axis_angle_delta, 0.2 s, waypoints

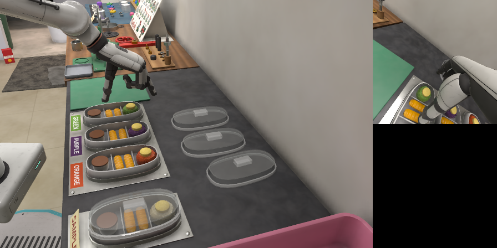R 489 237 84, 1 0 -100, 96 29 1, 97, tips 23 -14 176, 22 147 177, 9 62 105, -14 57 94, -30 55 84. Base. Camera 666 -704 563, 1 84 -54, 100 -1 1

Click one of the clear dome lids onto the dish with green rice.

position: 0.1 0.0 0.0; gripper: 9.8; thumb: -0.1 0.1 0.0; index: 0.0 -0.1 0.0; middle: 0.0 0.0 0.0; ring: 0.0 0.0 0.0; little: 0.0 0.0 0.0
base: 0.0 0.0 0.0
